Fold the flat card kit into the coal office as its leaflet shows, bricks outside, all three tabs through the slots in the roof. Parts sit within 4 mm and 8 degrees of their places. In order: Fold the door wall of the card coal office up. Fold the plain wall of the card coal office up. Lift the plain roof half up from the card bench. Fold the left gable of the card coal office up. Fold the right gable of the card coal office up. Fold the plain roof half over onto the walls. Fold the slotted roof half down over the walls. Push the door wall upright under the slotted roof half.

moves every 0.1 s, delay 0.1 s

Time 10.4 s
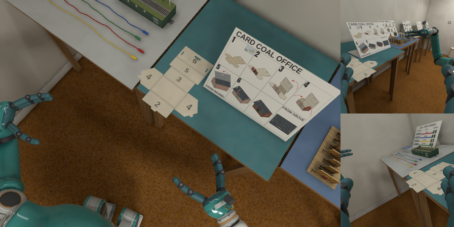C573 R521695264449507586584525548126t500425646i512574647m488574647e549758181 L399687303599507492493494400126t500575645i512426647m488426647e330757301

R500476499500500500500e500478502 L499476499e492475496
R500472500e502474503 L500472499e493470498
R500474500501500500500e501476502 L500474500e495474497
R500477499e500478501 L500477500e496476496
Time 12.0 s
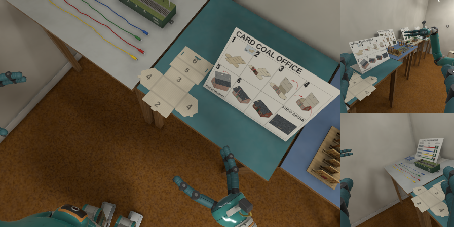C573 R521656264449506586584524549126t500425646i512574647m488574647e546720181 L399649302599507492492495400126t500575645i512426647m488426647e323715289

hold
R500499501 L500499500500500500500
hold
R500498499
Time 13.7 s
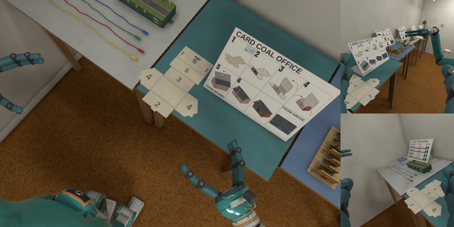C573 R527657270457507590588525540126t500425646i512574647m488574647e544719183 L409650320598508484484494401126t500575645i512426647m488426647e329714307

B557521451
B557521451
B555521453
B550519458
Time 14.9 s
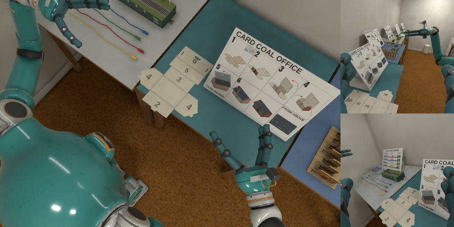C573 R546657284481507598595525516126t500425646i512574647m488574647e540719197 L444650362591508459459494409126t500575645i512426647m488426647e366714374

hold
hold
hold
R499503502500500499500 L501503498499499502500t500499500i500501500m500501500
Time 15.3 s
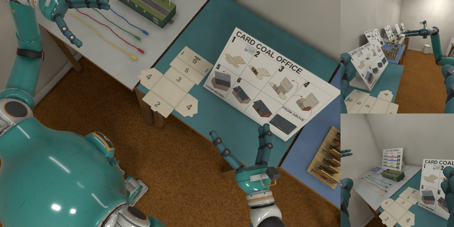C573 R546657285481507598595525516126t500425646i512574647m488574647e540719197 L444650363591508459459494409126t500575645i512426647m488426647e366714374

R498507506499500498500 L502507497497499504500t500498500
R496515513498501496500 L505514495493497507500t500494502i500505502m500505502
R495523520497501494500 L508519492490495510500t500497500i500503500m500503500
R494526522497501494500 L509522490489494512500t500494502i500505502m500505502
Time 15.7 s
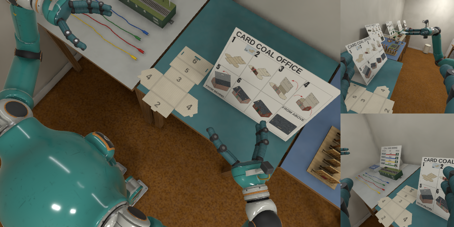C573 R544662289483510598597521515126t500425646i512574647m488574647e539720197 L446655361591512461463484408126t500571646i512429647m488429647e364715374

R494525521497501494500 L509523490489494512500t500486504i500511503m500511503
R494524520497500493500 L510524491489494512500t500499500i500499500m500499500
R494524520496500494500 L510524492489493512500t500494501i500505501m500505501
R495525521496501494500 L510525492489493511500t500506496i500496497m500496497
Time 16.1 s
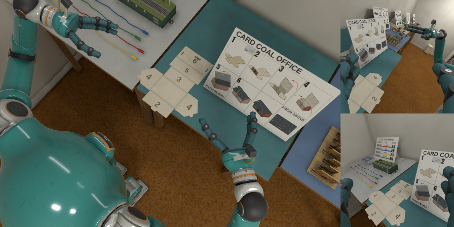C573 R542674299484516597598512514126t500425646i512574647m488574647e538723199 L450665357592523467477462410113t500564648i512434649m488434649e358715372

R494526522497501493500 L511525492489493511500t500501498i500499498m500499498
R494526521497500493500 L511525493489492511500t500501498i500499498m500499498
R495525520496500494500 L511525494489492510500t500497499i500502499m500502499
R495526521496500494500 L511527494489492510500i500503499m500503499
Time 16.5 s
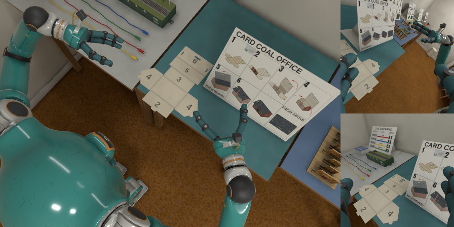C573 R539685308487523596599503513126t500425646i512574647m488574647e537726201 L455677354591532473495445417114t500565646i512434647m488434647e354714372

R494526522496500493500 L511527494489491510500t500496500i500504500m500504500
R494526521496500494500 L510527494490491510500i500505500m500505500
R495525520496500494500 L510527495490491510500t500494501i500505501m500505501
R496525519496500494500 L510528495489490510500t500501500i500503500m500503500
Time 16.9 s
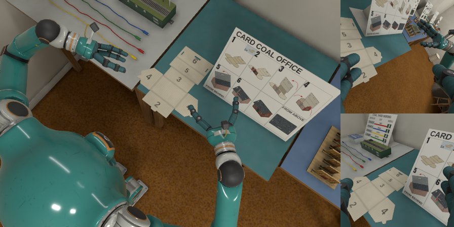C573 R536697317489530595599494513126t500425646i512574647m488574647e537727204 L460689351588542479515432428104t500561646i512439647m488439647e353713371

R496525520496500494500e499508514 L510529495489490509500t500499500i500504500m500504500
R495526522496500494500 L510529496489490509500t500499499
R494528523496499493500 L509530496489489509500i500504500m500504500
R495526520496499494500 L509530496490489509500t500497500
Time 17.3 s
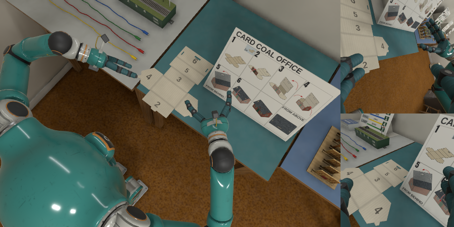C573 R534709327492536593598485514126t500425646i512574647m488574647e537730210 L464702350585551484535424445098t500558646i512443647m488443647e355714372

R496523517496499495500 L509530496490489509500t500497500i500504500m500504500
R496523518496499495500 L508530496490488508500t500496500
R496526520496499494500 L508531496490488508500i500504500m500504500
R496527521496499494500 L507531496490488508500t500497500
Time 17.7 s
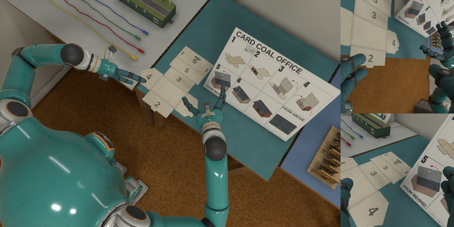C573 R532720335494542591596478517126t500425646i512574647m488574647e537732217 L468716348580559490553423465091t500555646i512447647m488447647e359718371

R495526521496499494500 L507531496490488508500t500497500i500504500m500504500
R496526521495499494500 L506532496490488507500t500497500
R496524519496499494500 L506530496491488507500t500497500i500503500m500503500
R497516513497499496500 L504521498494491505500
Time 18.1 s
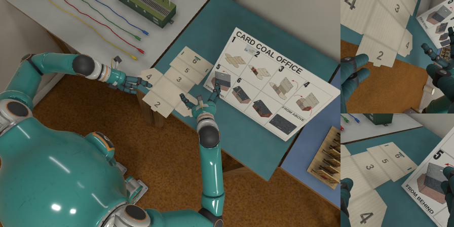C573 R530731344496548588593471520126t500425646i512574647m488574647e535734225 L471729347575566494565425485084t500552646i512451647m488451647e364726368

R499508506 L502512499497495503500t500490500i500508500m500508500
R500502502 L500506499t500498500i500501500m500501500
Lt500495500i500504500m500504500
Lt500503500i500497500m500497500
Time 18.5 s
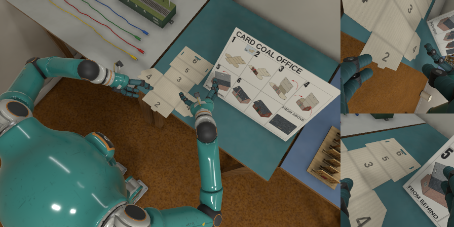C573 R529735347497550587592468522126t500425646i512574647m488574647e535735228 L472736346572570496569428496073t500545646i512456647m488456647e367729366

hold
R500501500
R499507501 L501503500
R498515503e492509501 L502507499
R498522505500500499500 L503513498499501500500
R498526505 L504517498
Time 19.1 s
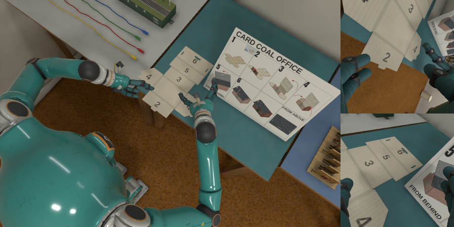C573 R528738348497550587592468522126t500425646i512574647m488574647e533737228 L472737346572570496570428496078t500548646i512453647m488453647e367730366

R497524505 L505518498
R498519504 L505517498500501500500
R499516502 L504514498
R500516500 L502510498
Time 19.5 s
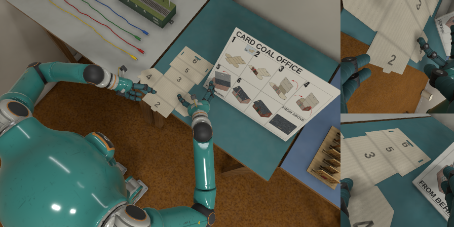C573 R527748350497550587592467522126t500425646i512574647m488574647e529741228 L474745345572570495569428495078t500548646i512453647m488453647e366734363

R500519499 L501509499
R500523500 L501508501
R501523500 L502505502
Rt500497499
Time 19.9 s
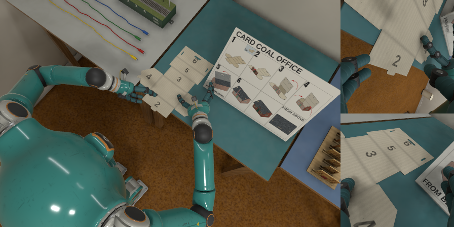C573 R527750350495548588593470522126t500427646i512574647m488574647e529741227 L474749344572570495569428495078t500548646i512453647m488453647e365735361

hold
Rt500495498 Li500499500
hold
Rt500494498
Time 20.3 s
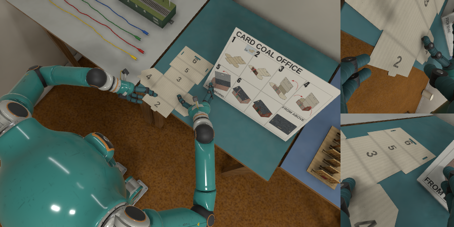C573 R527751350493548588594473522126t500428647i512574647m488574647e529741227 L475749344572570494569428495078t500548646i512453647m488453647e365736361

Rt500493498 L501498502
Rt500493497 L501498503
Rt500492497
Rt500492496
hold
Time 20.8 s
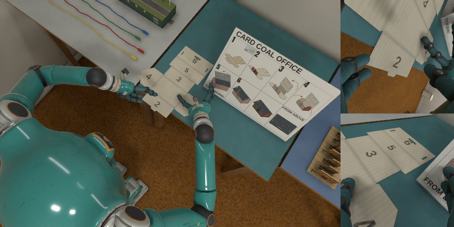C573 R528751350493548588594473522126t500427647i512574647m488574647e529741227 L475749344572570495569428495079t500548646i512452647m488453647e366736361

Rt500492496
R499520500t500492496
L501501502
Rt500491496
L501501501
hold
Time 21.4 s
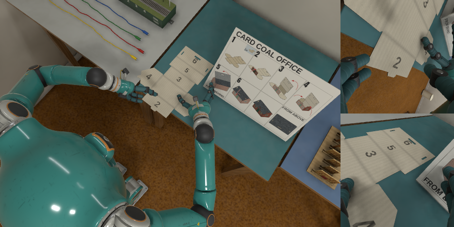C573 R528751350493548588594473522126t500426646i512574647m488574647e529741227 L475749345572570495569428495079t500548646i512452647m488453647e365736361

Rt500491496
hold
Rt500491496
Rt500490496
L501501501
hold
Rt500490495
L500501502
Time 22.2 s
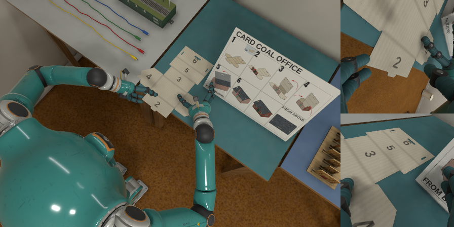C573 R528751350494548588594473521126t500426646i512574647m488574647e529741227 L475749344572570495569428495079t500548646i512452647m488453647e366736361

hold
Rt500490495
L505500501
Rt500490495 L509499502
L510499502
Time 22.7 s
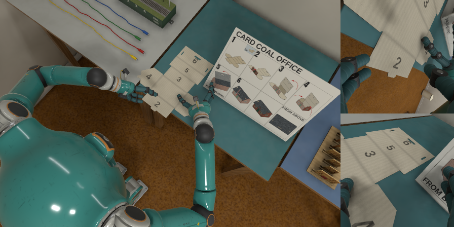C573 R528751350494548588594473521126t500425646i512574647m488574647e529741227 L475749345572570495569428495079t500548646i512452647m488453647e366736361

L510499501i500503500
Rt500489495 L508499501i500506500m500501500
L506497501i500508501
L505496502i500511501m500504500
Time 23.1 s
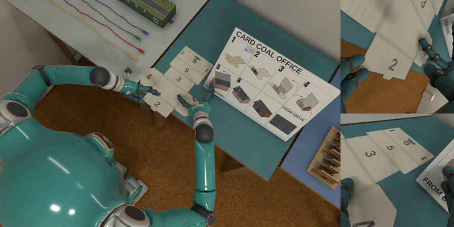C573 R528750350494548588594472522126t500426646i512574647m488574647e529741227 L477749345571571495570429495084t500548646i512445646m488449646e370736362

Rt500489494 L505495502i500512501
Rt500489494 L505494502i500512501m500505500
L505493502i500512501m500506500
L505492503
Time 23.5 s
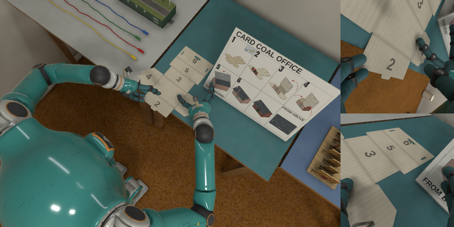C573 R528750350494548588594472521126t500425645i512574647m488574647e529741227 L478747345571571495570429495083t500548646i512448646m488449646e371735363

Rt500489495 L505491503i500514501m500507501
L506490505i500515500m500507501
L507489506i500517500m500507501
L507493508501499497500i500518500m500507502
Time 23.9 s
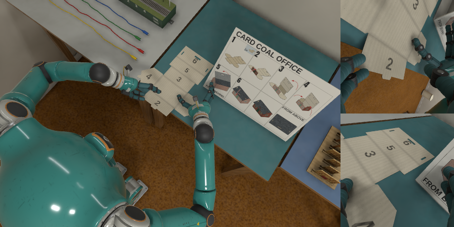C573 R528750350494548588594472521126t500425645i512574647m488574647e529741227 L478743346570571494571429496083t500548646i512446647m488451646e372733364

L507498510501498496500i500519500m500506502
L510498515500495495500i500520499
Rt500488495 L513495521500492495500i500519499
L517497522501491495500i500518498m500499502
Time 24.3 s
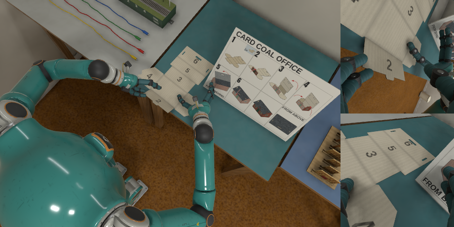C573 R528750350494548588594472521126t500427645i512574647m488574647e529741227 L479740349572569497569428499078t500548646i512450647m488458646e372732365

L517499520501492495500m500495501
Rt500487494 L515500516500494496500i500509499m500495499
L513502515500496496500i500505500
L509504512i500500501
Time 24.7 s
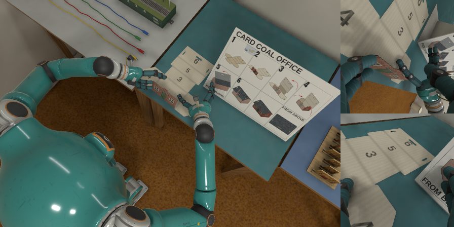C573 R528750350494548588594472521126t500425646i512574647m488574647e529741227 L484739357575566505566425505072t500549646i512463646m488456648e376733365

L506505509i500496501
L504503505i500494501m500499500
Li500492501
Li500490501
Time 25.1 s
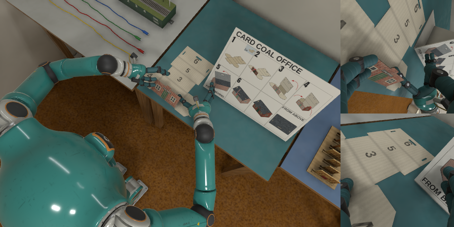C573 R528750350494547588594472521126t500425646i512574647m488574647e529741227 L488740362576564507564423507073t500549646i512464646m488453647e377733364

Li500490501
Li500492500
L500501502i500494500
Rt500487493 L497501505i500495499
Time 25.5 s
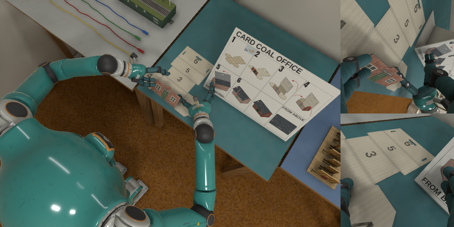C573 R528750350494547588594472521126t500425646i512574647m488574647e529741227 L488740362576564507564423507079t500549646i512454647m488453647e377734364

L491501510
L494502520500499501500i500501500
L508503532500498502500
L523504540500498503500i500503500
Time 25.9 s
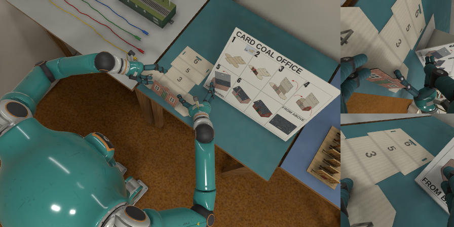C573 R528750350494547588594472521126t500425645i512574647m488574647e529741227 L485740366576565508564424507081t500548646i512449647m488452647e374732365

Rt500486494 L532505542499498504500
L533506541499497505500
L530508537500497504500
L523512526500498502500
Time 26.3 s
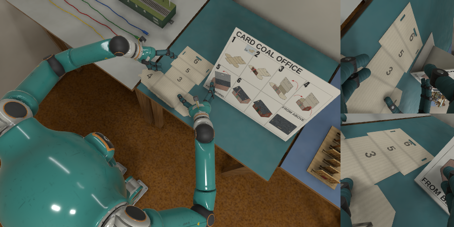C573 R528750350494547588594472521126t500425646i512574647m488574647e529741227 L497742384572569509568428510079t500548646i512452647m488452647e386726369

L513515511
L506515502
L503511499501499500500
L502507500
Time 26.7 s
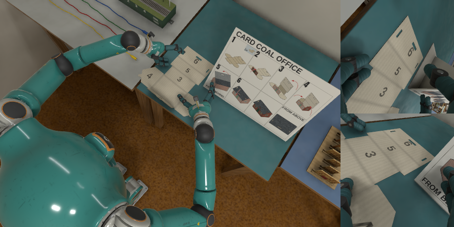C573 R528750350494547588594472521126t500425646i512574647m488574647e529741227 L503748390570570510569429512079t500548646i512452647m488452647e393725368

Rt500486492 L501504500
hold
hold
L505502498
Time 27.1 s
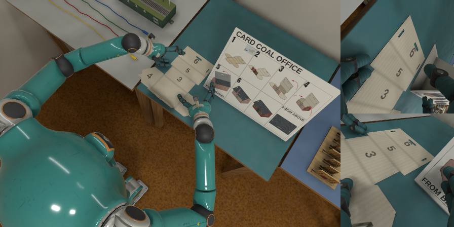C573 R528750350494547588594472521126t500425646i512574647m488574647e529741227 L504749390570570512569429511078t500548646i512453646m488454647e393726368

L509501495i500499500m500498500
L510501495
Rt500487493 L509500496498500500500i500499500m500498500
L507499498492500499500
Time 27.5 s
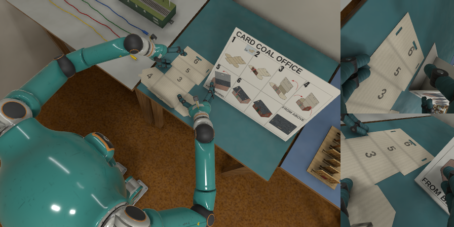C573 R528750350494547588594472521126t500425645i512574647m488574647e529741227 L506749389570571512570429511080t500549646i512453646m488451646e395725368

L505497501485501497500
L504496502481502496500m500504501
L503495502481505497500m500506501
L505495498485511498500m500508501
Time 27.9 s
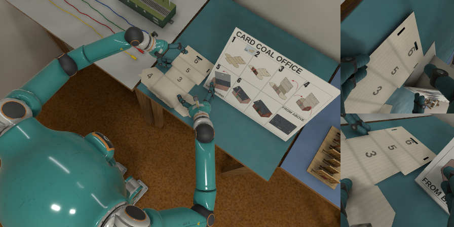C573 R528750350494548588594473521126t500424645i512574647m488574647e529741227 L507748390571571502569430520082t500549646i512453646m488447646e397724368

Rt500488494 L507495495490515499500m500509501e520491499
L507495493495518499500m500509501e523489498
L507495492498519499500m500510500
Rt500489495 L506494491499518498500m500510500
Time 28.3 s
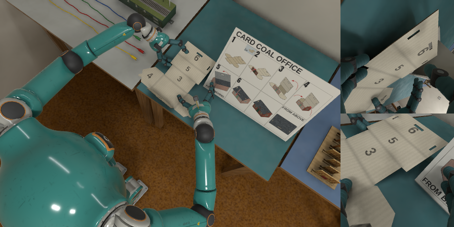C573 R528750350494548588594473522126t500424645i512574647m488574647e529741227 L507746390568568474573433516081t500548646i512452646m488448647e405719369

L503494491501517497500m500511500
L500494491503516495500m500512500
L499495491503515492500
L497494491504515489500m500511500
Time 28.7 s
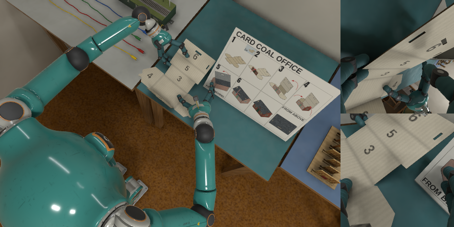C573 R528750350494548588594472521126t500424645i512574647m488574647e529741227 L507743386562567459571430494080t500548646i512452646m488450646e411713369

L495494491505514488500m500511501
Rt500490495 L493494491506513488500m500511501
L493494492506512489500i500501500
L496496495503508493500
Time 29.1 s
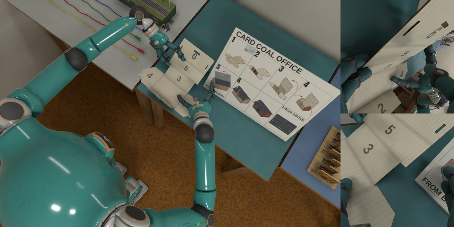C573 R528750350494548588594473521126t500424645i512574647m488574647e529741227 L505740383562561451556422473078t500548646i512452646m488455647e409715369

Lm500506500
Rt500490496 Lm500505500
hold
L501500499500501498500m500504500
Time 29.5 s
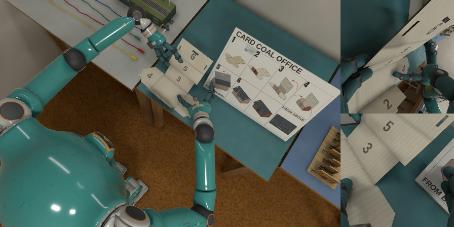C573 R528750350494548588594473522126t500424645i512574647m488574647e529741227 L503739381562559449549420467078t500549646i512452646m488455647e408716369

L498498496502506494500
L494495493505511490500m500503500
L490494491506512488500
Rt500490494 L488494490507512487500m500502500
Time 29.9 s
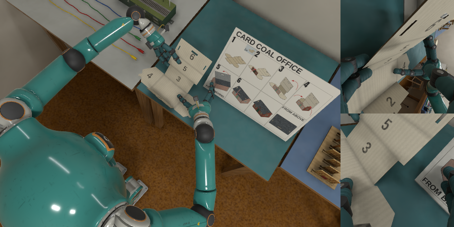C573 R528750350494548588594473521126t500424646i512574647m488574647e529741227 L502738380562557447540418459078t500549646i512452646m488455647e406717369

L486495491507511487500m500497500
L486496491507511487500m500496500
Rt500491495 L485497491507510487500m500496500
L484499490507510487500
